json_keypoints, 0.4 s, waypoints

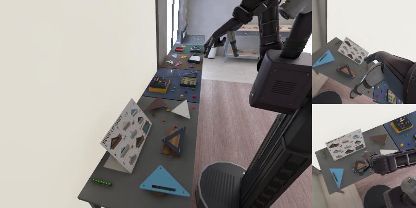R 285 151 1310, -13 6 -99, 99 7 -12, 81, tips 13 -11 103, 20 89 104, 5 90 105, -8 33 56, -18 33 50. Base. Camera 248 752 1501, 37 -72 -59, -90 -43 -3
{"arm": {"points": [300.3, 143.6, 1428.6, 235.5, 147.6, 1315.8, 335.1, 154.7, 1303.7], "thumb": [12.6, -10.6, 103.2], "index": [19.7, 88.9, 104.3], "middle": [5.2, 89.6, 105.3], "ring": [-8.0, 33.5, 56.0], "little": [-17.6, 32.6, 50.4]}, "base": [0.0, 0.0, 0.000]}

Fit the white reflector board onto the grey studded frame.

{"arm": {"points": [330.8, 130.4, 1396.5, 230.5, 145.8, 1315.1, 318.2, 173.3, 1274.4], "thumb": [12.5, -10.3, 103.3], "index": [19.3, 89.0, 104.3], "middle": [4.8, 89.6, 105.3], "ring": [-8.5, 33.7, 56.0], "little": [-17.4, 32.6, 50.4]}}
